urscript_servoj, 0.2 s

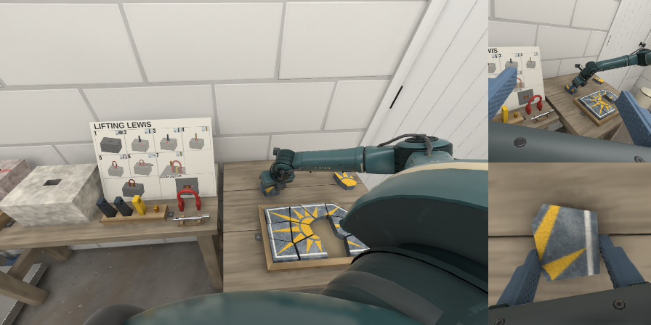R joints 47 65 -76 93 -129 53 56, 474 -403 790, 33 -11 -94, -28 -96 1, 62. L joints 11 38 38 125 -60 87 -26, 344 265 1223, 36 -93 -9, -93 -37 4, 110. Torso joints 441. Base. Head -32 42. Camera 100 -44 1376, 63 -39 -67, -53 -85 0
servoj([0.8157, 1.1270, -1.3327, 1.6177, -2.2497, 0.9282, 0.9780]) # right
rq_move(111) # right
servoj([0.1949, 0.6609, 0.6613, 2.1836, -1.0440, 1.5108, -0.4526]) # left
rq_move(0) # left
set_torso([0.441])
set_base([0.000, 0.000, 0.0000])
set_head([-0.5566, 0.7330])

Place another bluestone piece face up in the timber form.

servoj([0.8377, 1.1786, -1.3063, 1.7061, -2.2412, 0.9958, 1.0234]) # right
rq_move(133) # right
servoj([0.1939, 0.6604, 0.6635, 2.1841, -1.0430, 1.5118, -0.4527]) # left
set_head([-0.5537, 0.7325])
